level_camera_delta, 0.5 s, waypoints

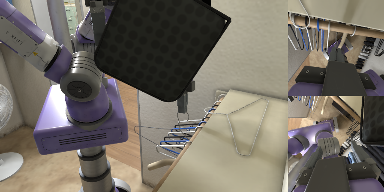R -115 123 585, 0 100 0, 21 0 -98, 94. L 133 454 768, 4 99 -16, -56 -11 -82, 5. Camera 1458, -2 45 89, 100 4 0

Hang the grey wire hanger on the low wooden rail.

R500500500 L524532455500496479495
